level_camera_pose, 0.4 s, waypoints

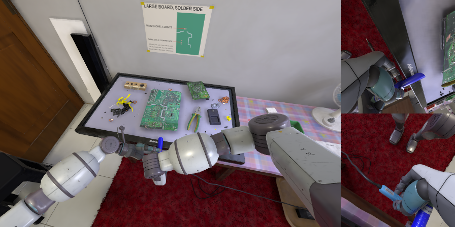R -41 801 243, 8 72 69, -10 69 -71, 13, tips 20 42 153, 31 75 154, 6 76 155. L -71 714 297, 100 -1 -3, -1 -100 0, 22, tips 21 -37 153, 30 -80 155, 6 -78 155. Base. Head 0 52. Camera 1323, 0 78 62, 100 0 0
R490700311508572569490569429013t500500500i500500500m500500500 L482678324600499497499400500022t500500500i500500500m500500500 B500500500 E500500

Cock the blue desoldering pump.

R490701303510576564489565425000t504529489i499481493m500489495 L482678324600499497499400500005t500497499i500504499m500501499
